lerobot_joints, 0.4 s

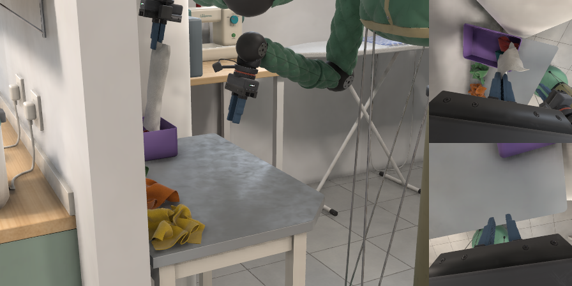R joints -7 26 -21 131 16 -97 23, 505 -204 102, 27 5 -96, 17 -99 0, 24. L joints 74 1 -85 89 61 -95 5, 711 -275 313, 20 4 -98, -96 -17 -20, 2. Torso joints 893. Base. Camera 1019 1442 560, -25 -92 -30, -96 27 -2
{"right_j1.pos": -7.5, "right_j2.pos": 26.2, "right_j3.pos": -20.6, "right_j4.pos": 130.9, "right_j5.pos": 16.0, "right_j6.pos": -97.0, "right_j7.pos": 23.1, "right_grip.pos": 21, "left_j1.pos": 73.8, "left_j2.pos": 1.2, "left_j3.pos": -84.7, "left_j4.pos": 88.8, "left_j5.pos": 61.4, "left_j6.pos": -95.5, "left_j7.pos": 5.1, "left_grip.pos": 2, "t1.pos": 892.5, "forward.pos": 0.0, "left.pos": 0.0, "turn_left.pos": 0.0}

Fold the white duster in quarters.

{"right_j1.pos": -7.5, "right_j2.pos": 26.2, "right_j3.pos": -20.6, "right_j4.pos": 130.9, "right_j5.pos": 16.0, "right_j6.pos": -97.0, "right_j7.pos": 23.1, "right_grip.pos": 21, "left_j1.pos": 73.0, "left_j2.pos": 1.3, "left_j3.pos": -86.1, "left_j4.pos": 88.2, "left_j5.pos": 58.9, "left_j6.pos": -93.8, "left_j7.pos": 5.0, "left_grip.pos": 0, "t1.pos": 892.5, "forward.pos": 0.0, "left.pos": 0.0, "turn_left.pos": 0.0}
